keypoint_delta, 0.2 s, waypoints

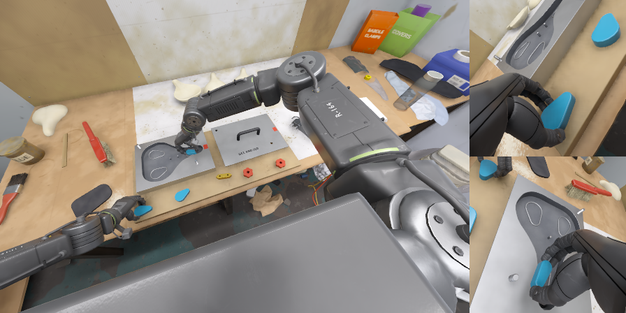R -176 521 351, 20 98 -2, -98 20 9, 36, tips 13 14 104, 20 63 105, 5 63 105, -9 35 47, -18 35 43. L -354 604 139, 0 100 1, -2 1 -100, 33, tips 13 -15 104, 19 -62 105, 5 -61 105, -8 -35 47, -18 -35 43. Camera 635, 0 85 53, 100 0 0

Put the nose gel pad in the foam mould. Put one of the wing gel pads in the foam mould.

R505545538436517528466494489t501515497i499493499m500493498r500500500l500500500 L499500501503500513502501484t501486497i499507499m500507498r499499500l501501501
